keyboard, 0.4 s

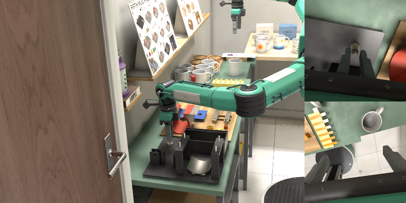R 452 542 2247, 0 100 0, 39 0 92, 110. L 20 792 1476, 1 100 -1, 30 1 95, 18. Base. Camera 849, -3 39 92, 100 7 0

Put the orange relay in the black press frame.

L> d11 r40 w18 e1 z26
